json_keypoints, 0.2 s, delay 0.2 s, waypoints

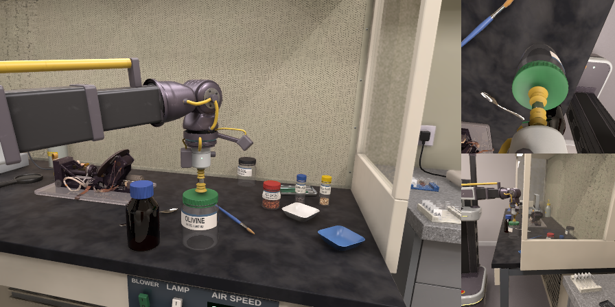R 471 497 118, 1 1 -100, 31 -95 -1, 0. Camera 613 -92 337, -13 97 -22, 99 14 3
{"arm": {"points": [470.3, 496.3, 237.9, 467.8, 506.8, 118.0, 474.0, 487.8, 117.8]}}

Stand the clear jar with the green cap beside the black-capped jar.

{"arm": {"points": [470.5, 496.2, 227.1, 467.5, 506.0, 107.1, 473.7, 486.9, 107.0]}}
